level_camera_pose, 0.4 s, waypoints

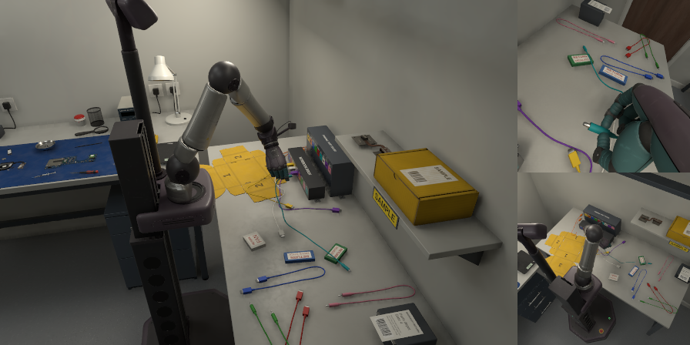R 81 819 1260, 29 96 2, 9 0 -100, 0, tips 16 35 106, 19 55 108, 7 46 62, -10 43 56, -22 42 51. Base. Camera 1819, -2 53 85, 100 4 0
R520705565529596502509500400000t500500500i500500500m500500500r500500500l500500500 B500500500

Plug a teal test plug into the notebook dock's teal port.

R524728581528596503511500401000t501508497i502492495
